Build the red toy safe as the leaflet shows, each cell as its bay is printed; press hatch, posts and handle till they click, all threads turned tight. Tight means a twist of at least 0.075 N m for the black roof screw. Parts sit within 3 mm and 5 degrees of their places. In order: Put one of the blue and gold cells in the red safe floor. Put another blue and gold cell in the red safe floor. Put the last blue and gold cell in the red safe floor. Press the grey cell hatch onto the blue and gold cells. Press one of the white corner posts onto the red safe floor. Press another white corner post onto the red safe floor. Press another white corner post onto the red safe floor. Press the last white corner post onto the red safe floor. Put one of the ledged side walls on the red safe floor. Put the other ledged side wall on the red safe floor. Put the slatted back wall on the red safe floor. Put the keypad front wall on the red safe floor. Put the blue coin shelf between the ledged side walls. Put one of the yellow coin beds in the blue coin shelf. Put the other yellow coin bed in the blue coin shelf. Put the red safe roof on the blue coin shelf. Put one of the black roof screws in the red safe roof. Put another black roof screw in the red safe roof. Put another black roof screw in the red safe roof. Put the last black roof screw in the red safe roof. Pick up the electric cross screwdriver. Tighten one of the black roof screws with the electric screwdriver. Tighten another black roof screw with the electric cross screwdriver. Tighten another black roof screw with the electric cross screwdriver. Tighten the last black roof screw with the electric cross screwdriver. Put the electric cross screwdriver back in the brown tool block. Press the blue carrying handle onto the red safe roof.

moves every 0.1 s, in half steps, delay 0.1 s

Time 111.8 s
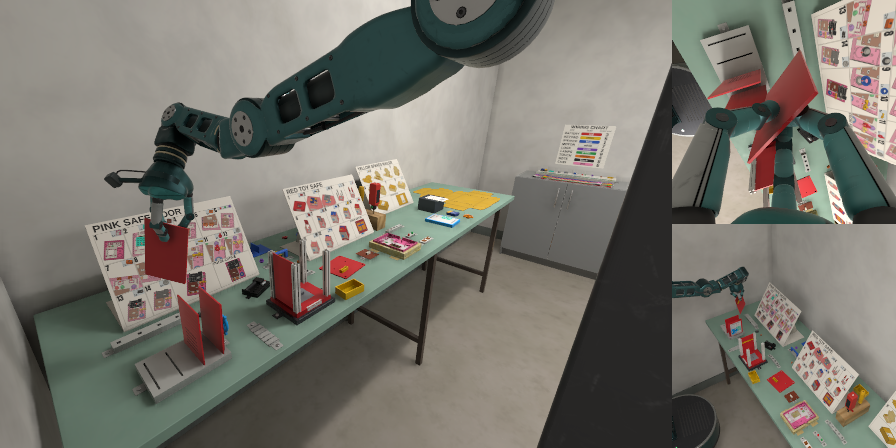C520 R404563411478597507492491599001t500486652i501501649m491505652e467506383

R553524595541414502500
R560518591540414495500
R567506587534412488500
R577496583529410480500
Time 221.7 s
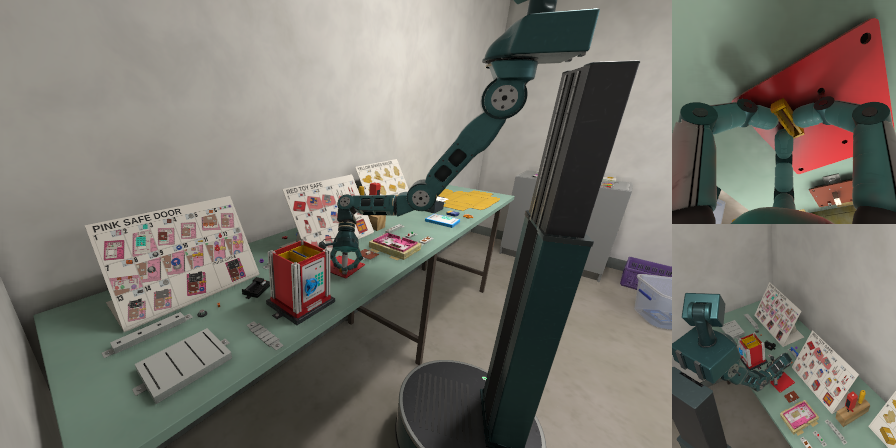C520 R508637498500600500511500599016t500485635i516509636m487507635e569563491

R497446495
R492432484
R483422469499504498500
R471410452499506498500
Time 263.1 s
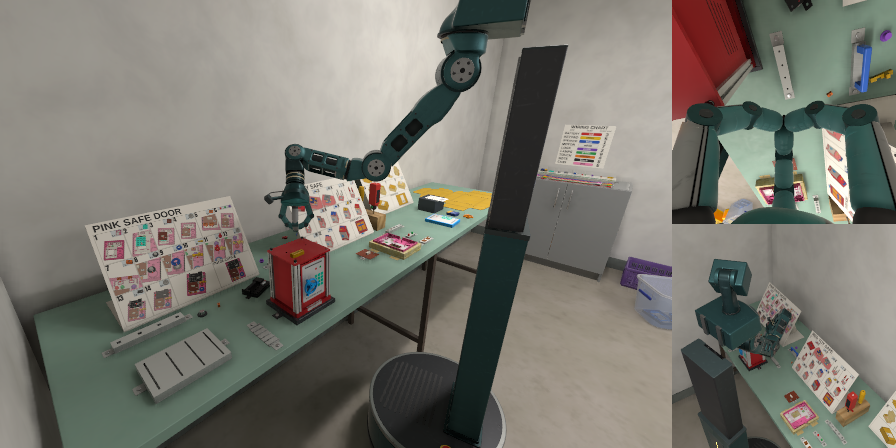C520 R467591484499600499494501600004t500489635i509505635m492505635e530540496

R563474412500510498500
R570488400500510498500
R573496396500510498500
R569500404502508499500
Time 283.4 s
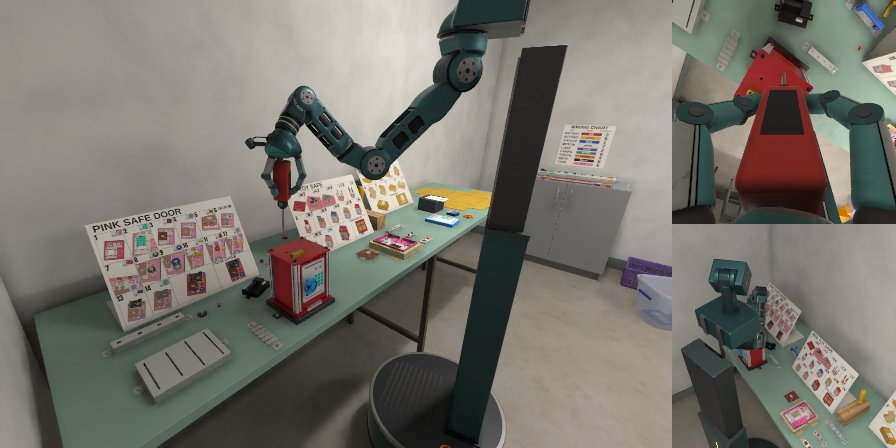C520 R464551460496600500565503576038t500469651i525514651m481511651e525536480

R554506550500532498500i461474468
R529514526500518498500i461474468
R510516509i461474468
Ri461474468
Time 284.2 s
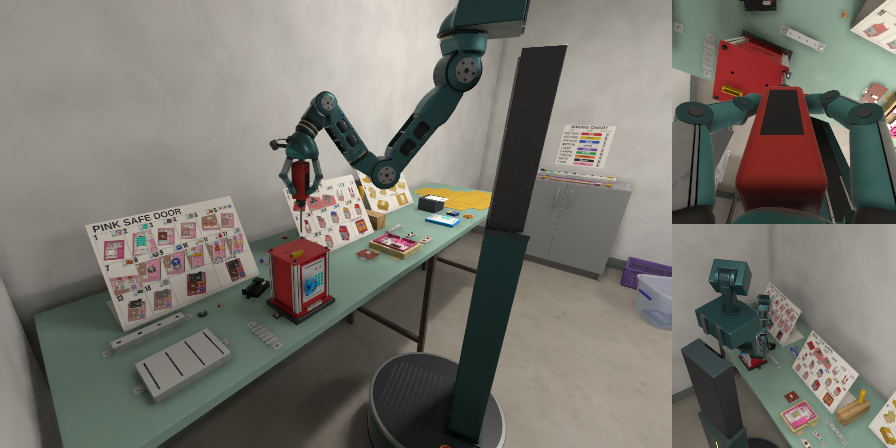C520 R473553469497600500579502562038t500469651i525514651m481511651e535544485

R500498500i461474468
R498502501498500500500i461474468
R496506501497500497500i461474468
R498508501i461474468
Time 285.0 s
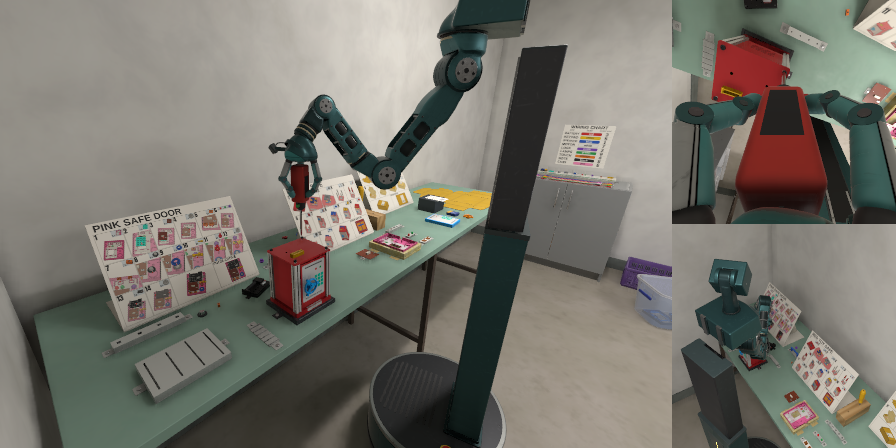C520 R473556469498600499579502562038t500469651i525514651m481511651e535544485

R500514500i461474468
R500514500i461474468
R500520500i461474468
Ri461474468
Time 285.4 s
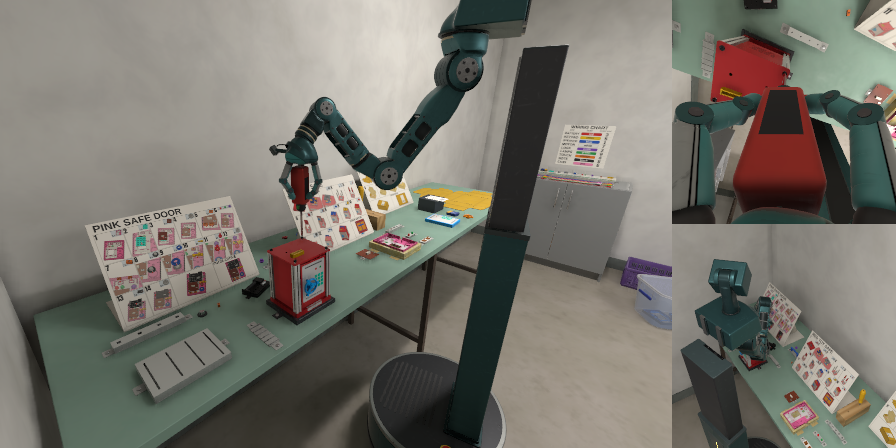C520 R473557469497600499579503562038t500469651i525514650m481511650e536545485

Ri461474469
Rt500534482i460477471m537478469
hold
hold
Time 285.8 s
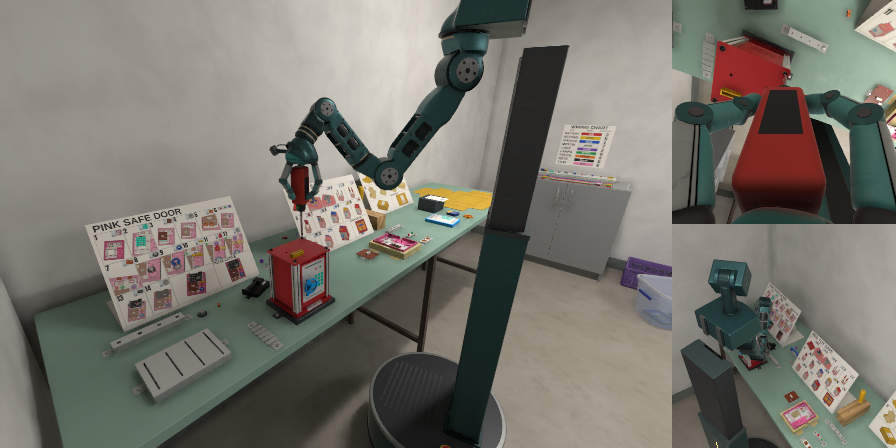C520 R473557469497600499579503562037t500469651i525514650m481511650e536545485

R500518500
hold
hold
R500518500
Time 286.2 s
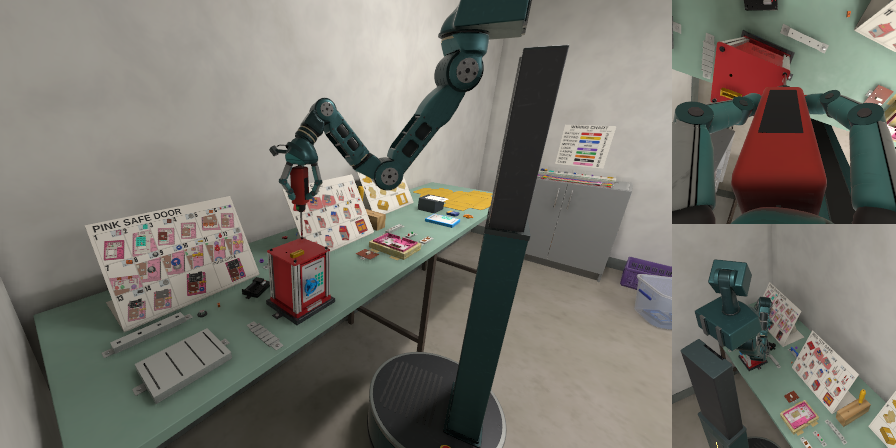C520 R473558469497600499579503562037t500469651i525514650m481511650e536545485

hold
hold
hold
hold
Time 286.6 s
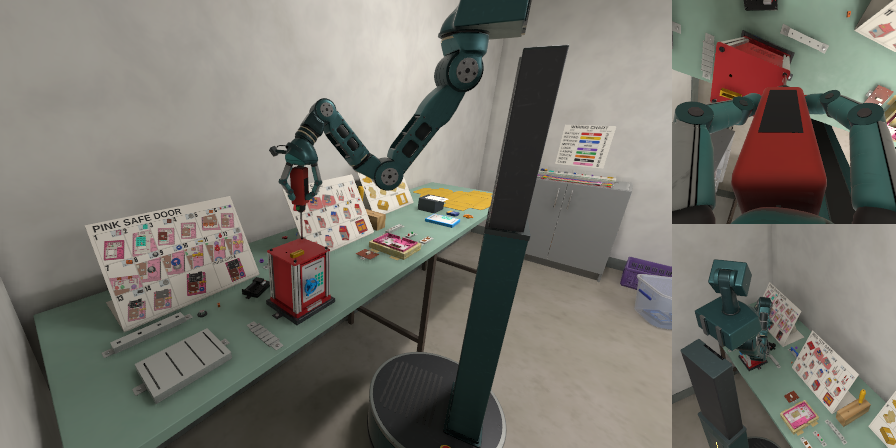C520 R473558469497600499579503562037t500469651i525514650m481511650e536545485

hold
hold
R500516500
Rm536479471
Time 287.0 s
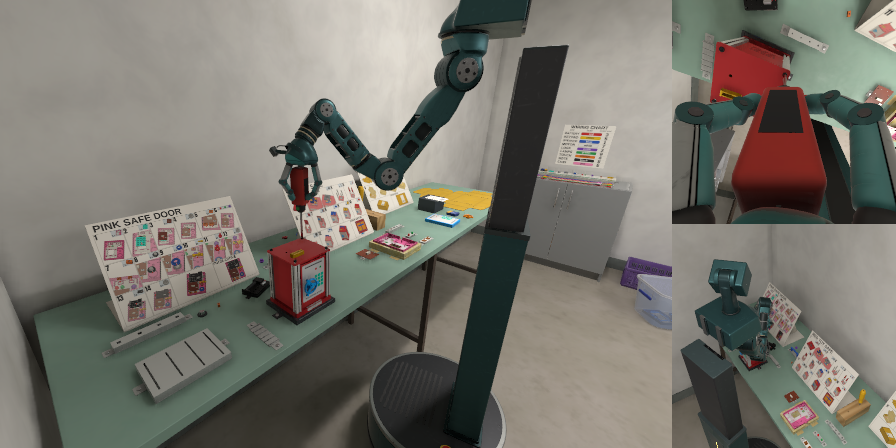C520 R473558469497600499579503562037t500469651i525514650m481511650e536545485

R502516500
hold
hold
hold
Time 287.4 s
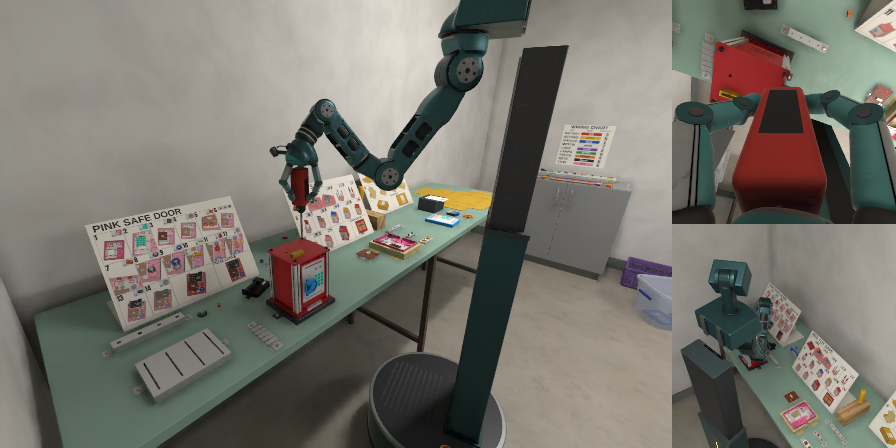C520 R473558469497600499579503562037t500469651i525514650m481511650e537545485

hold
R500516500
hold
hold
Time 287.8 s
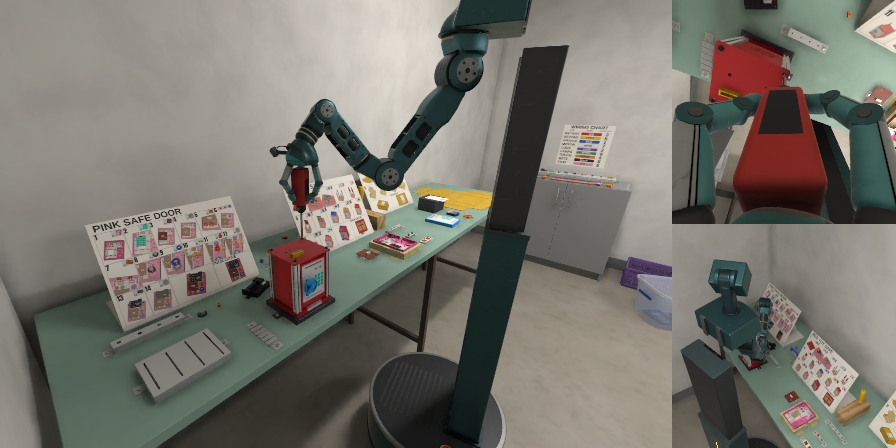C520 R473558469497600499578503563037t500469651i525514650m481511650e537545485

hold
hold
R498516500
hold
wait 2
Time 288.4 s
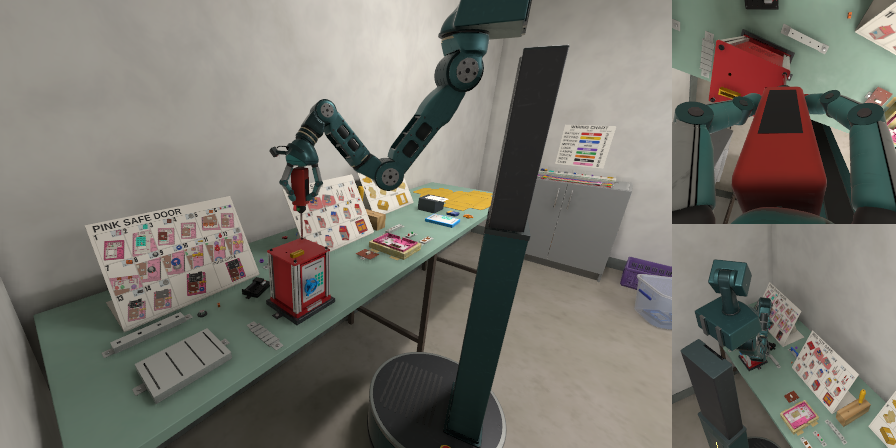C520 R473558469497600499577503563037t500469651i525514650m481511650e537545486

hold
R500508500501500496500
R500502500501496496500
R500498502500492498500
R500494502500490500500
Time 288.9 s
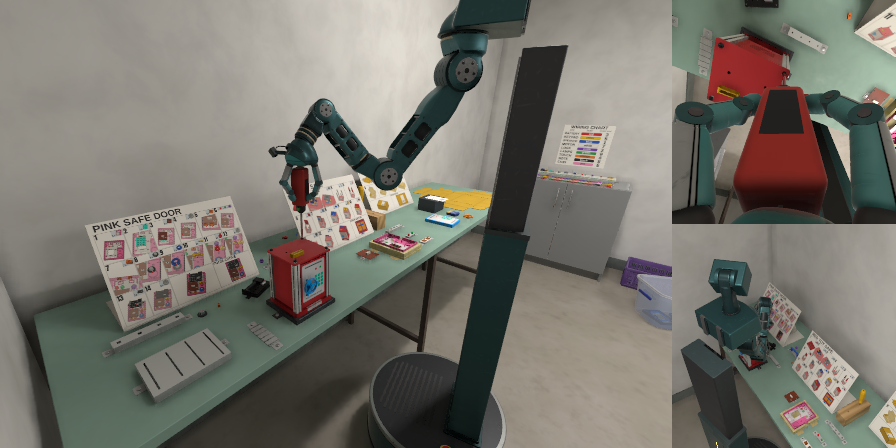C520 R473558469498600499575502566037t500469651i525514650m481511650e536545486

R500482500498492500500
R501470496
R501468480500496500500
R501472455500492500500
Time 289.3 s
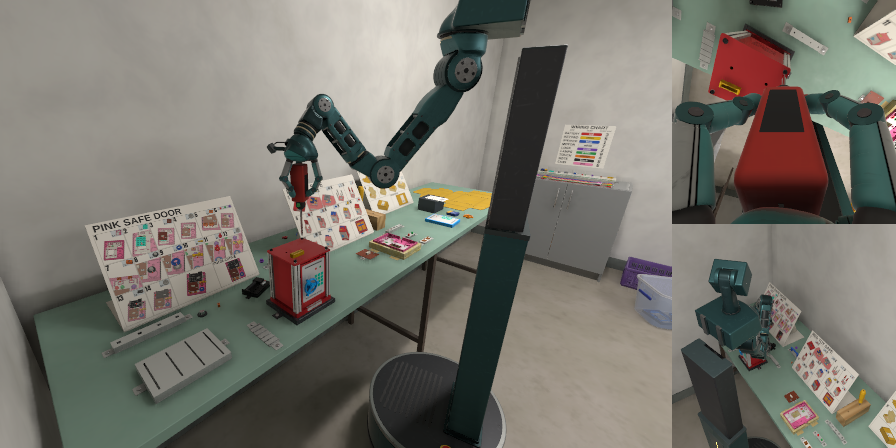C520 R473554469498600498572502569037t500469651i525514651m481511650e534543486

R499476421500486500500
R499482395500482500500
R498486380500478500500
R500492381500478500500
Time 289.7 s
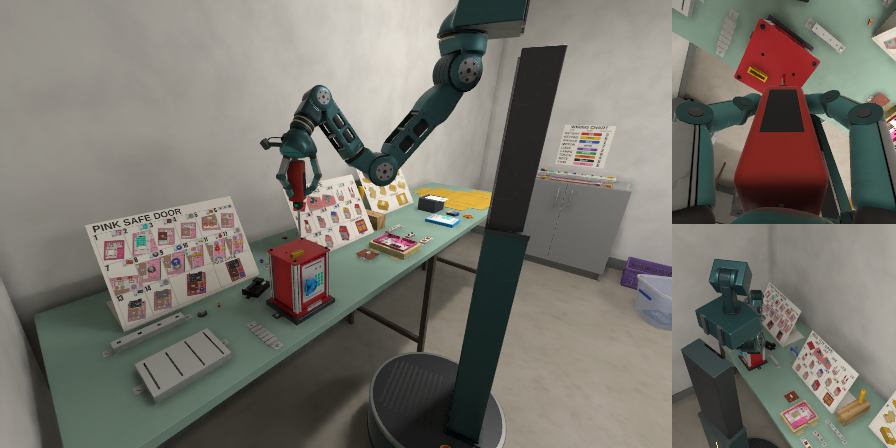C520 R473550451499600499564502577037t500469651i525514651m481511650e531540478

R502502398500482500500
R503510422500486502500
R501514455498492501500
R500514482498496501500
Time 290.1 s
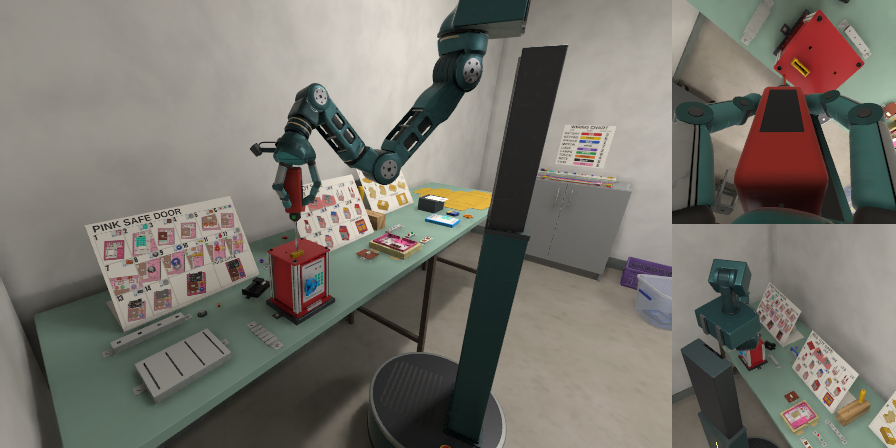C520 R473552431499600499554501584037t500469651i525514651m481511650e530536467

R500510498
hold
Ri460476470m536479472
hold
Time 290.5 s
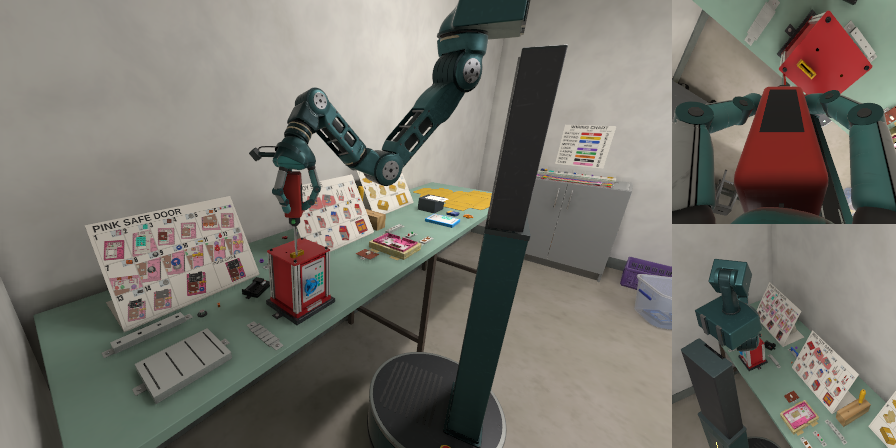C520 R473554430499600498553502585037t500469651i525514651m481511650e531537467

hold
R500502500501500502500
R498506501503500505500
R500508502
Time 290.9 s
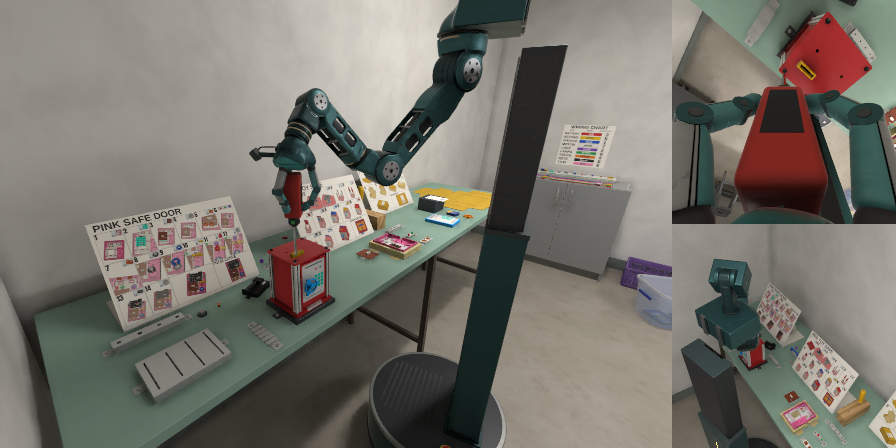C520 R472554430497600499553502585037t500469651i525514651m481511650e531537467

R500506502
R500506500
R500508500
R502512500
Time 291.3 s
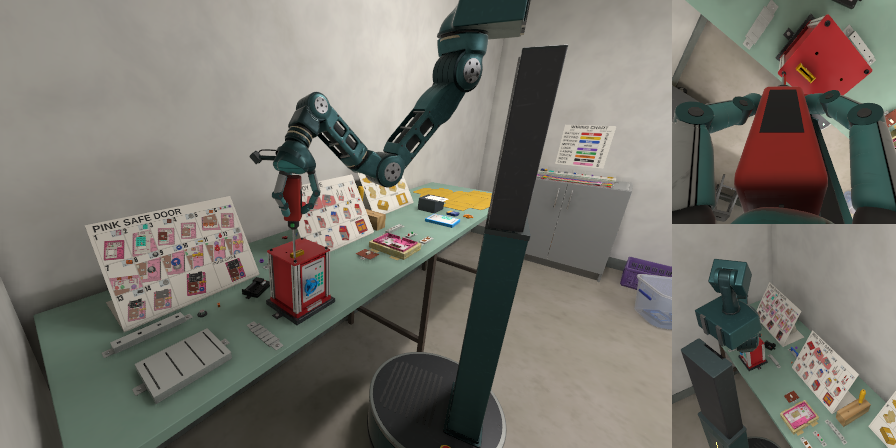C520 R472556430497600500553502585037t500469651i525514651m481511650e532538467

R502514500
R501516502
R501520502
R500520502
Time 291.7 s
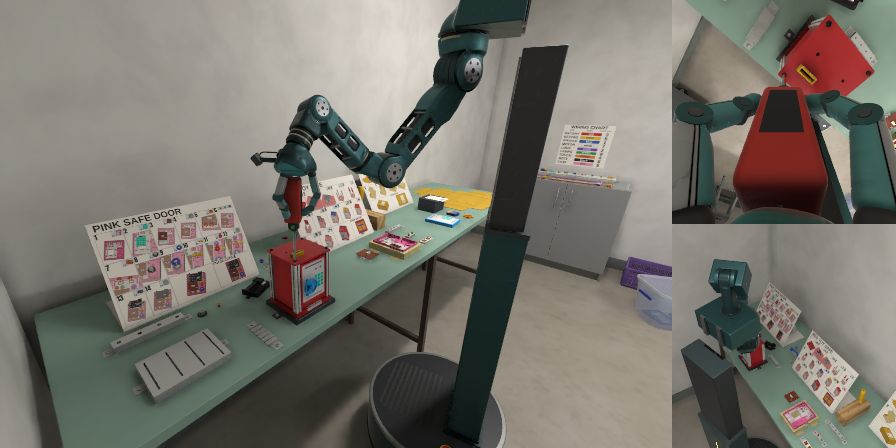C520 R472557430495600499553503585037t500469651i525514650m481511650e533539467

hold
R498520500
Ri460476469
hold
